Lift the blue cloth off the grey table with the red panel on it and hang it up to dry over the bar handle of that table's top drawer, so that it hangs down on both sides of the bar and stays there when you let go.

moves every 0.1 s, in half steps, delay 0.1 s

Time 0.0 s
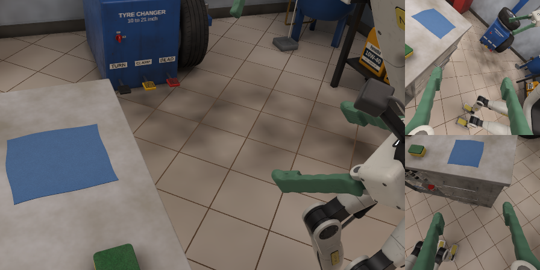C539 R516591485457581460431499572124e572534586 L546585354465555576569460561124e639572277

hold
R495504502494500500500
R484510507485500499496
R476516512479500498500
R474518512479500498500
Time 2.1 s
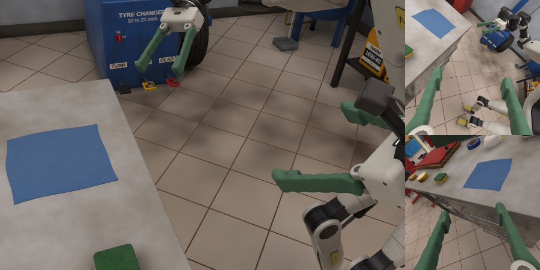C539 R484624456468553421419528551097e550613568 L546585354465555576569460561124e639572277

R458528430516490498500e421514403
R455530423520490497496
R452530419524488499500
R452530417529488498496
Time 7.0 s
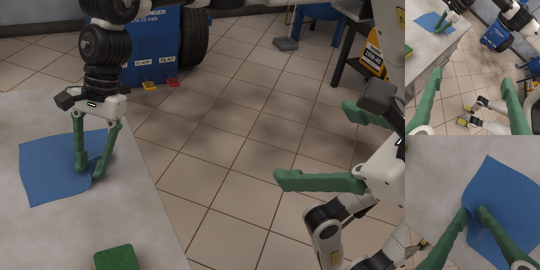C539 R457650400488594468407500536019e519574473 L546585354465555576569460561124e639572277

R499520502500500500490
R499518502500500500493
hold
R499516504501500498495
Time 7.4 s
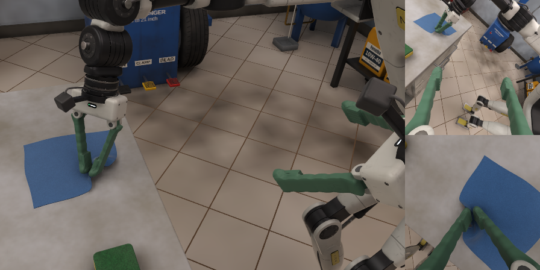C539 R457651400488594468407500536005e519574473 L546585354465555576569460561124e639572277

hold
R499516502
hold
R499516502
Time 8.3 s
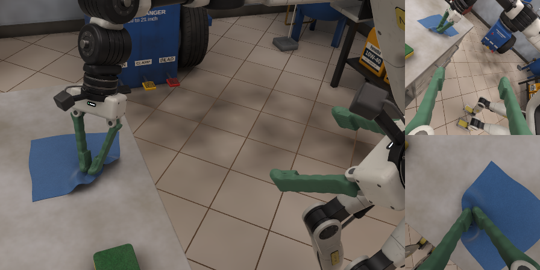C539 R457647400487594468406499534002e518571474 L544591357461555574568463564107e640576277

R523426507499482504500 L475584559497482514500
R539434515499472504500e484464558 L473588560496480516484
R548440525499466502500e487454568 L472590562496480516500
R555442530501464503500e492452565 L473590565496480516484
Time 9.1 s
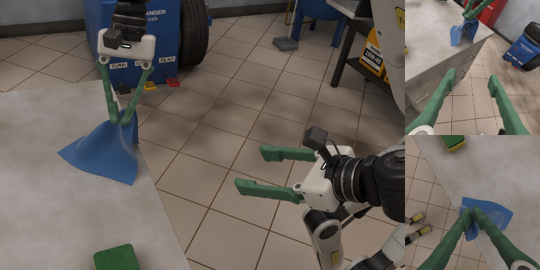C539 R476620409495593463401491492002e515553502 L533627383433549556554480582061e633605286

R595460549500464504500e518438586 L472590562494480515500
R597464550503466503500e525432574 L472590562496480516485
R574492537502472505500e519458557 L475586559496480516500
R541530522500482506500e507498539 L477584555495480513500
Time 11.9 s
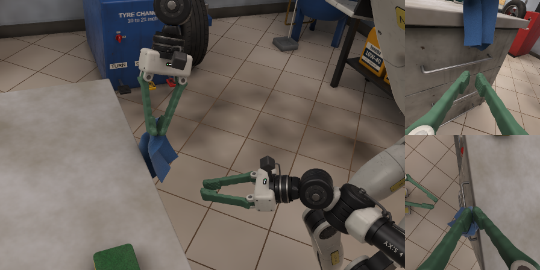C539 R488636417491591459411474462002e516554518 L517678418407531520521500598012e633657339

hold
hold
R500502500
hold
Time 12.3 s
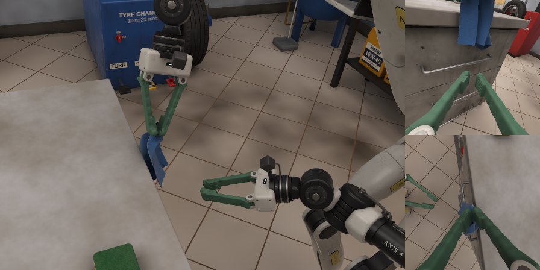C539 R489636417491591459411474462002e516554518 L517678418407531520521500598012e633657339

hold
hold
hold
hold
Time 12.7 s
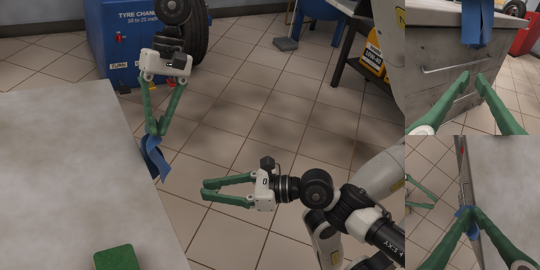C539 R488636417491591459411474462002e516554518 L517678418407531520521500598012e634657339

hold
hold
hold
hold
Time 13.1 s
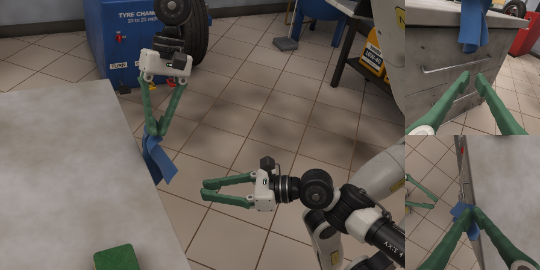C539 R489636417491591459411474462002e516554518 L517678418407531520521500598012e634657339

hold
hold
hold
hold
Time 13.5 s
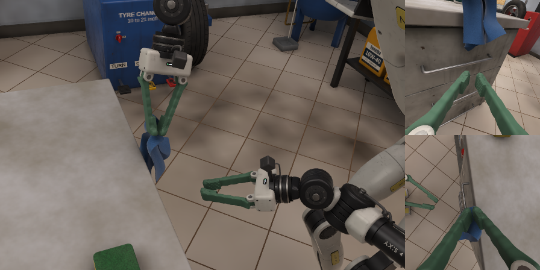C539 R488636417491591459411474462002e516554518 L517678418407531520521500598012e634657339

hold
hold
hold
hold
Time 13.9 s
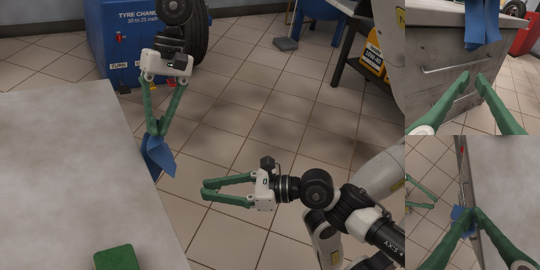C539 R489636416491591459411474462002e516554518 L517678418407531520521500598012e634657339

hold
L500500500
hold
hold
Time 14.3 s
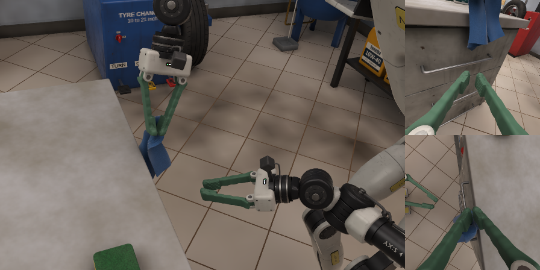C539 R489636417491591459411474462002e516554518 L517678418407531520521500598012e633657339

hold
hold
hold
hold
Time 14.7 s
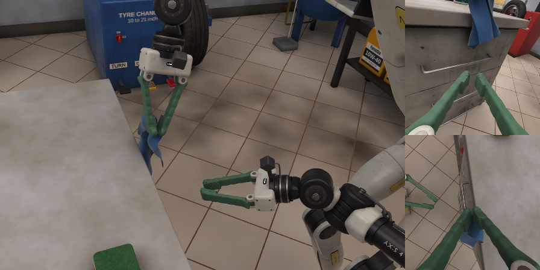C539 R489636417491591459411474462002e516555518 L517678418407531520521500598012e634657339

hold
hold
hold
hold
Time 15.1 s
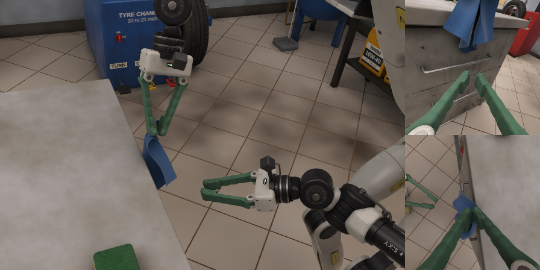C539 R489636417491591459411474462002e516554518 L517678418407531520521500598012e634657339

hold
hold
hold
hold
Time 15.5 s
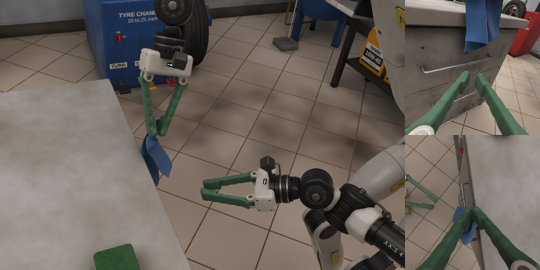C539 R489636417491591459411473462002e516555518 L517678418407531520521500598012e633657339

hold
hold
hold
hold
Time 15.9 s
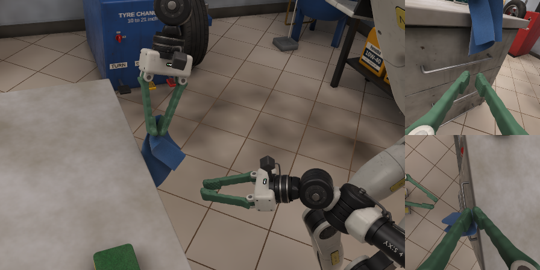C539 R489636416490591459411474462002e516554518 L517678418407531520521500598012e633657339

hold
hold
hold
hold
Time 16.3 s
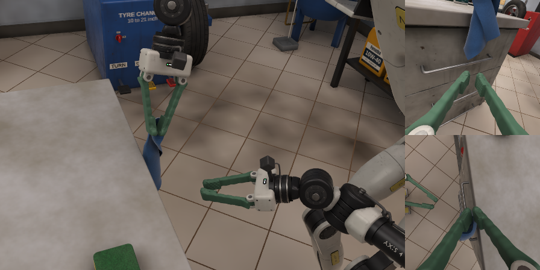C539 R488636417491591459411474462002e516554518 L517678418407531520521500598012e633657339

hold
hold
hold
hold
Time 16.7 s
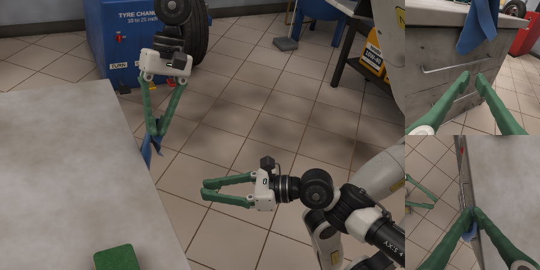C539 R489636417491591459411474462002e516554518 L517678418407531520521500598012e634657339

hold
hold
hold
hold
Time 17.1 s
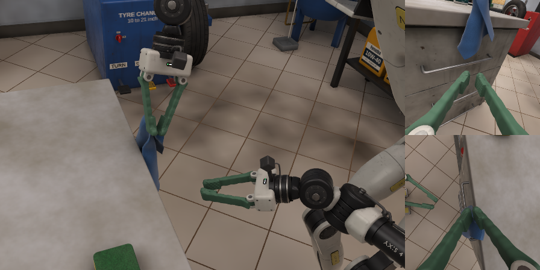C539 R489636417491591459411474462002e516554518 L517678418407531520521500598012e634657339

hold
hold
hold
hold
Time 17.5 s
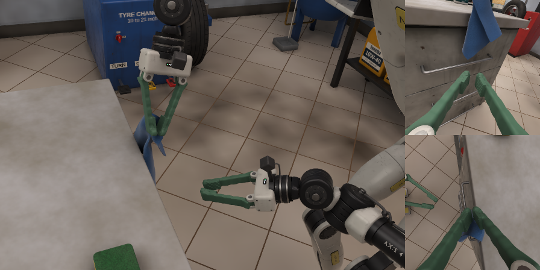C539 R488636417491591459411474462002e516554518 L517678418407531520521500598012e633657339

hold
hold
hold
hold
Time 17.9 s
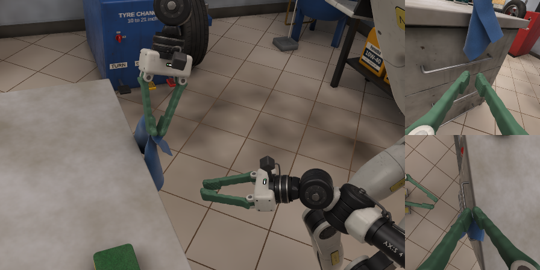C539 R489636416491591459411474462002e516554518 L517678418407531520521500598012e633657339

hold
hold
hold
hold
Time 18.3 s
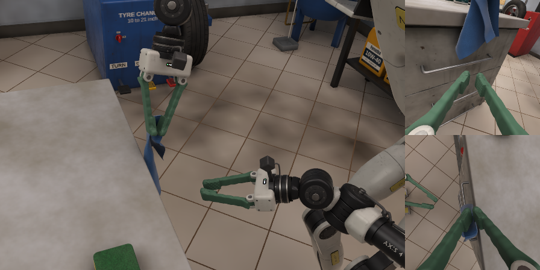C539 R489636417491591459411474462002e516554518 L517678418407531520521500598012e633657339

hold
hold
hold
hold
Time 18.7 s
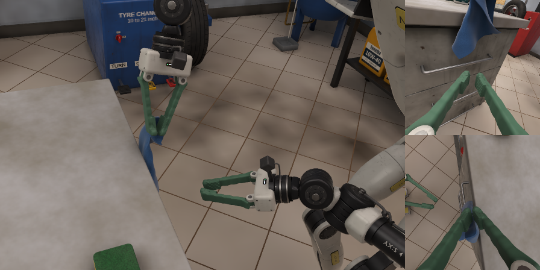C539 R488636417491591459411474462002e516554518 L517678418407531520521500598012e634657339

hold
hold
hold
hold
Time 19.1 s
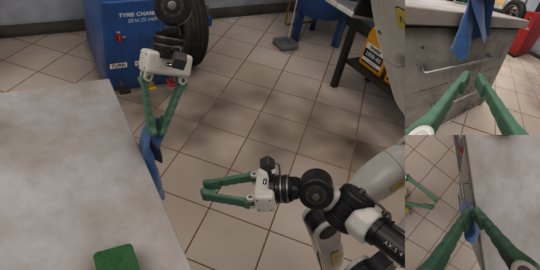C539 R489636417491591459411474462002e516554518 L517678418407531520521500598012e634657339

hold
hold
hold
hold
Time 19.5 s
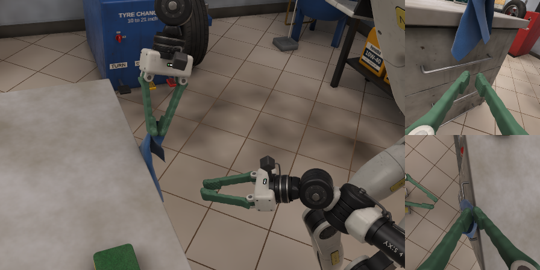C539 R489636417491591459411474462002e516554518 L517678418407531520521500598012e634657339

hold
hold
hold
hold
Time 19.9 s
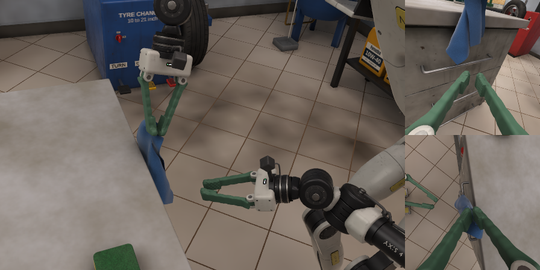C539 R489636417491591459411474462002e516554518 L517678418407531520521500598012e634657339

hold
hold
hold
hold
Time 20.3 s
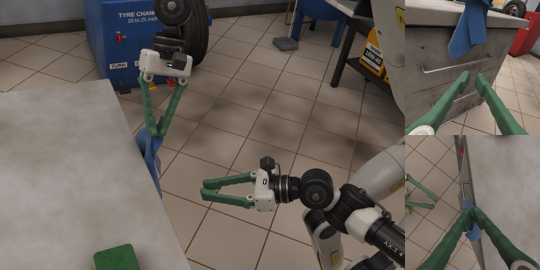C539 R488637417490591460411474463002e516554517 L517678418407531520521500598012e634657339

hold
hold
hold
hold
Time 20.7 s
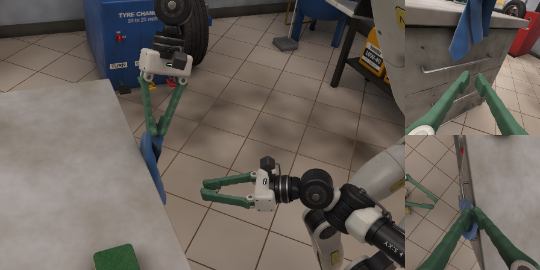C539 R488636417491591459411474462002e516554518 L517678418407531520521500598012e633657339

hold
hold
hold
hold
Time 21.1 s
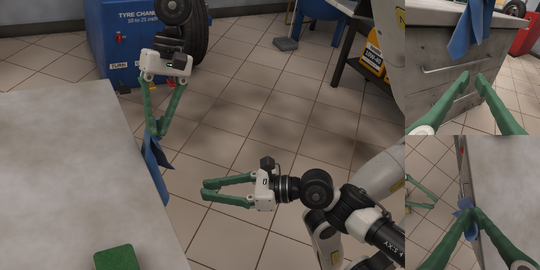C539 R489636417491591459411474462002e516554518 L517678418407531520521500598012e634657339

hold
hold
hold
hold
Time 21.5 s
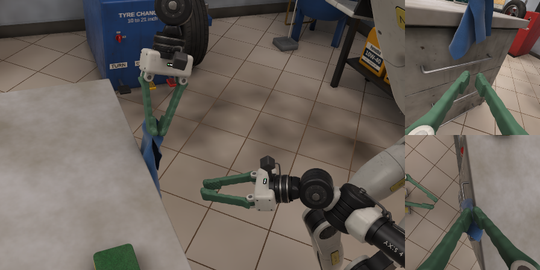C539 R488636417490590459411473462002e516554519 L517678418407531520521500598012e634657339

hold
hold
hold
hold
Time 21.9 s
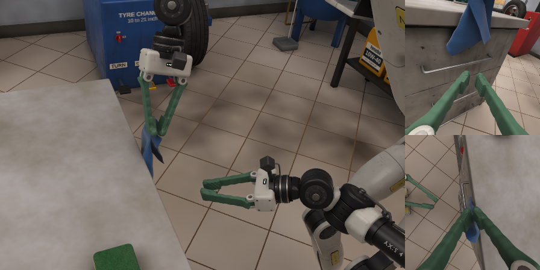C539 R489636416491591459411474462002e516555518 L517678418407531520521500598012e633657339

hold
hold
hold
hold
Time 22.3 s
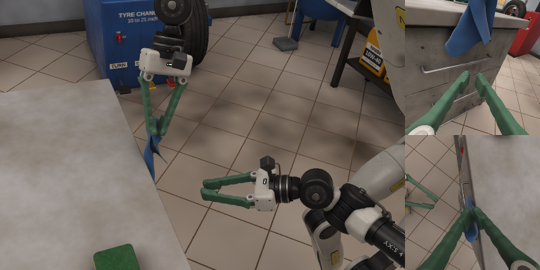C539 R489636417491591459411474462002e516554518 L517678418407531520521500598012e634657339

hold
hold
hold
hold
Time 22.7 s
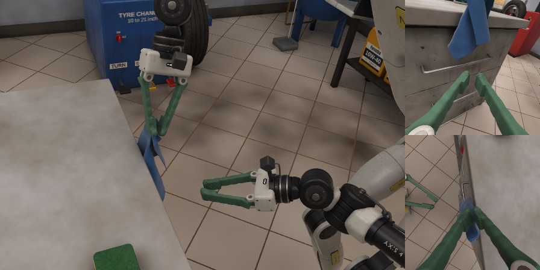C539 R489636417491591459411474462002e516554518 L517678418407531520521500598012e633657339

hold
hold
hold
hold
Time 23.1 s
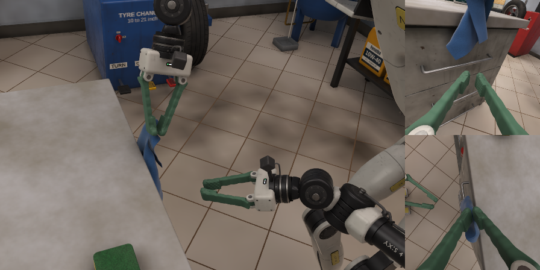C539 R489636417491591459411474462002e516554518 L517678418407531520521500598012e634657339

hold
hold
hold
hold
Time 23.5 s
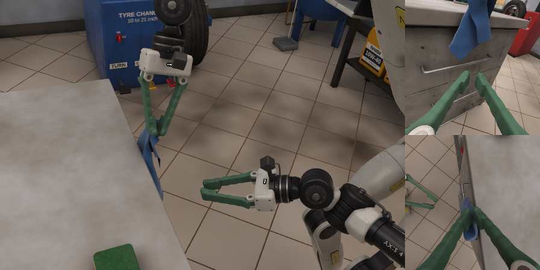C539 R489636417491591459411474462002e516554518 L517678418407531520521500598012e634657339

hold
hold
hold
hold
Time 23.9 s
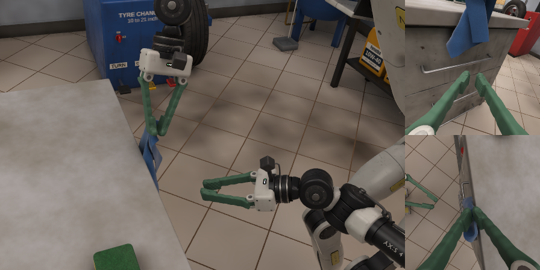C539 R489636417491591459411474462002e516554518 L517678418407531520521500598012e634657339

hold
hold
hold
hold
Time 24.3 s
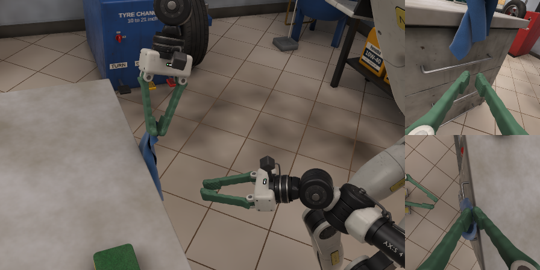C539 R489636417491591459411474462002e516554518 L517678418407531520521500598012e633657339

hold
hold
hold
hold
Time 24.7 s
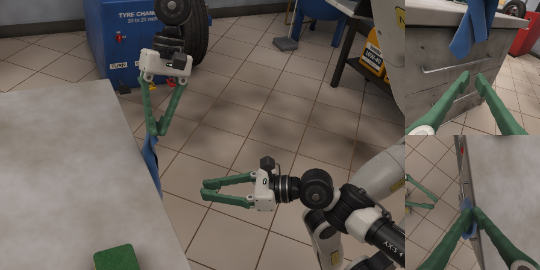C539 R489636417491591459411474462002e516554518 L517678418407531520521500598012e633657339

hold
hold
hold
hold
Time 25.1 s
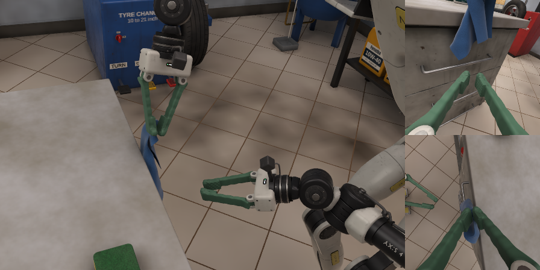C539 R488636417491591459411474462002e516554518 L517678418407531520521500598012e633657339

hold
hold
hold
hold
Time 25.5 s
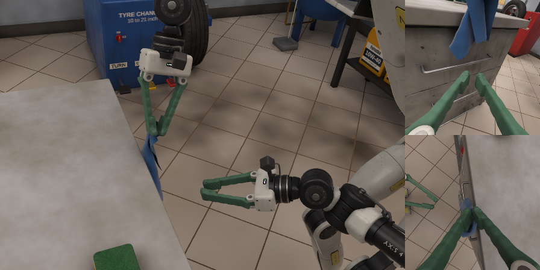C539 R489636417491591459411474462002e516554518 L517678418407531520521500598012e633657339

hold
hold
hold
hold
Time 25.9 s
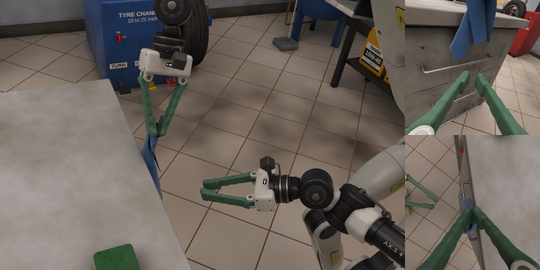C539 R489636417491591459411474462002e516554518 L517678418407531520521500598012e633657339

hold
hold
hold
hold
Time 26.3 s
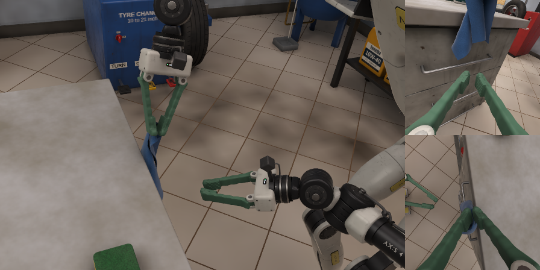C539 R489636417491591459411474462002e516554518 L517678418407531520521500598012e633657339

hold
hold
hold
hold
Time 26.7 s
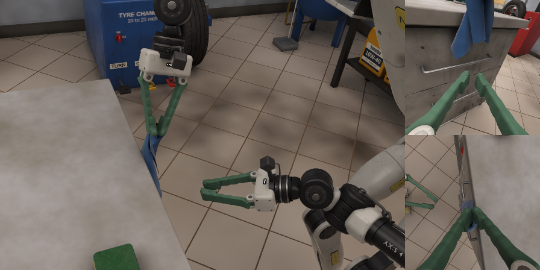C539 R489636417491591459411474462002e516554518 L517678418407531520521500598012e634657339

hold
hold
hold
hold
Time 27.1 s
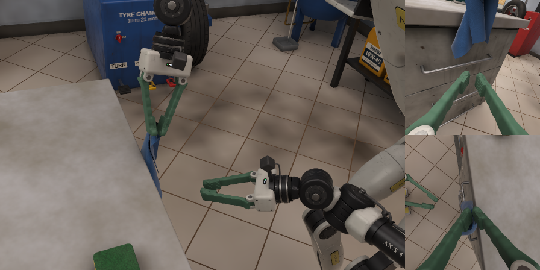C539 R489636417491591459411474462002e516554518 L517678418407531520521500598012e633657339

hold
hold
hold
hold
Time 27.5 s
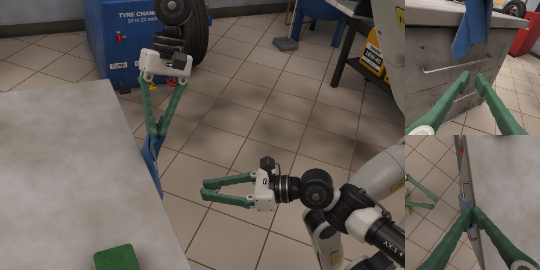C539 R489636417491591459411474462002e516554518 L517678418407531520521500598012e633657339

hold
hold
hold
hold
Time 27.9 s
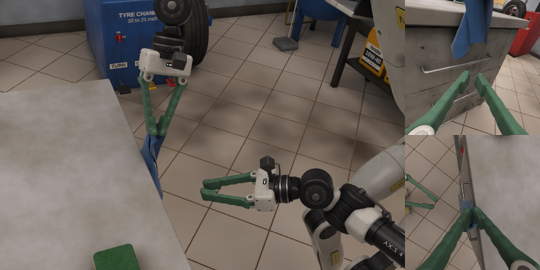C539 R489636417491591459411474462002e516554518 L517678418407531520521500598012e634657339

hold
hold
hold
hold
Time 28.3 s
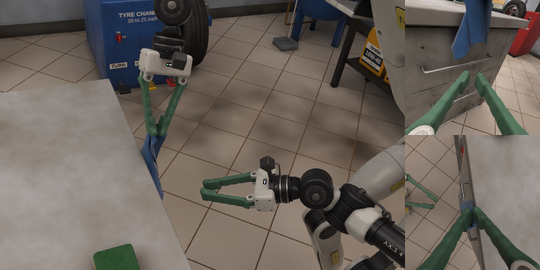C539 R489636417491591459411474462002e516554518 L517678418407531520521500598012e633657339

hold
hold
hold
hold
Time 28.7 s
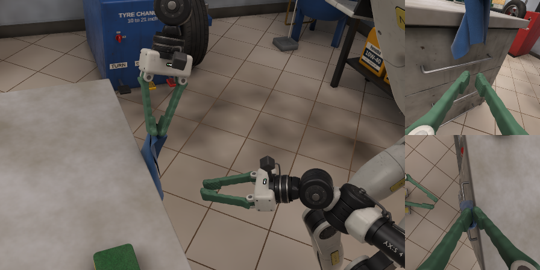C539 R489636417491591459411474462002e516554518 L517678418407531520521500598012e634657339

hold
hold
hold
hold
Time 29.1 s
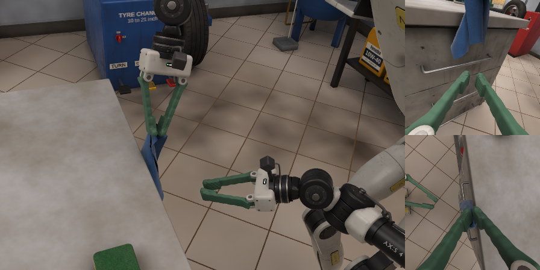C539 R489636417491591459411474462002e516554518 L517678418407531520521500598012e633657339

hold
hold
hold
hold
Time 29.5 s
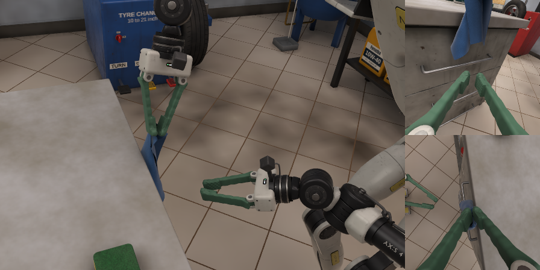C539 R489636417491591459411474462002e516554518 L517678418407531520521500598012e633657339

hold
hold
hold
hold
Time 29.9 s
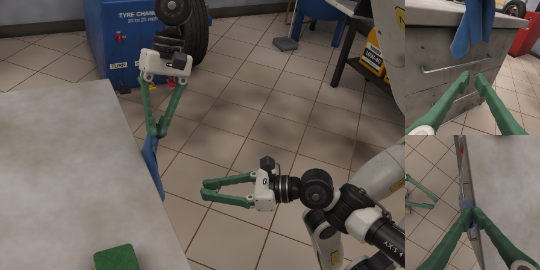C539 R489636417491591459411474462002e516554518 L517678418407531520521500598012e634657339

hold
hold
hold
hold
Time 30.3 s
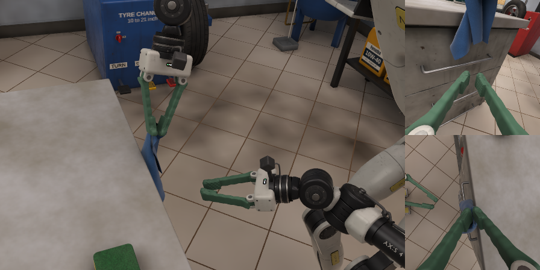C539 R488636417491591459411474462002e516554518 L517678418407531520521500598012e633657339

hold
hold
hold
hold
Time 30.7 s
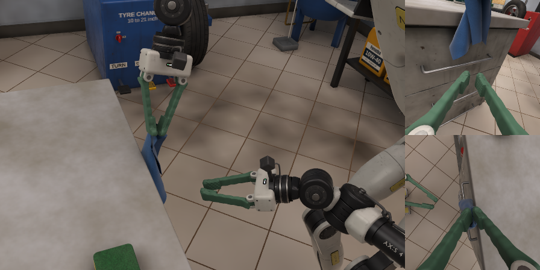C539 R489636417491591459411474462002e516554518 L517678418407531520521500598012e634657339

hold
hold
hold
hold
